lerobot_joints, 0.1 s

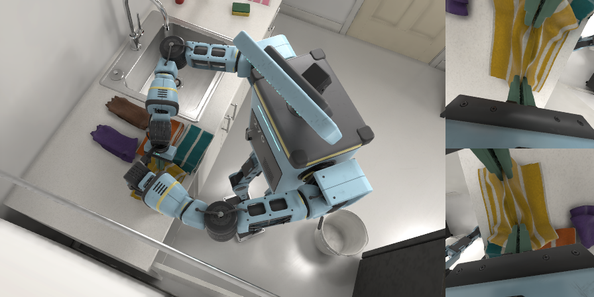R joints 91 37 -97 106 78 -69 21, 448 -113 981, 15 19 -97, 77 -64 0, 3. L joints 93 0 -100 56 98 -79 -75, 515 -28 980, -5 -6 -100, -77 64 0, 4. Torso joints 521. Base. Camera 465 394 2173, -21 -38 -90, -94 34 7
{"right_j1.pos": 90.7, "right_j2.pos": 36.5, "right_j3.pos": -96.5, "right_j4.pos": 105.5, "right_j5.pos": 78.2, "right_j6.pos": -68.7, "right_j7.pos": 20.7, "right_grip.pos": 3, "left_j1.pos": 93.1, "left_j2.pos": -0.4, "left_j3.pos": -99.9, "left_j4.pos": 55.6, "left_j5.pos": 97.6, "left_j6.pos": -78.8, "left_j7.pos": -74.6, "left_grip.pos": 3, "t1.pos": 521.5, "forward.pos": 0.0, "left.pos": 0.0, "turn_left.pos": 0.0}

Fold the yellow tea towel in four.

{"right_j1.pos": 93.5, "right_j2.pos": 36.5, "right_j3.pos": -95.9, "right_j4.pos": 107.0, "right_j5.pos": 79.8, "right_j6.pos": -70.4, "right_j7.pos": 22.3, "right_grip.pos": 0, "left_j1.pos": 95.6, "left_j2.pos": 1.1, "left_j3.pos": -99.1, "left_j4.pos": 58.0, "left_j5.pos": 98.9, "left_j6.pos": -80.2, "left_j7.pos": -74.3, "left_grip.pos": 0, "t1.pos": 521.5, "forward.pos": 0.0, "left.pos": 0.0, "turn_left.pos": 0.0}
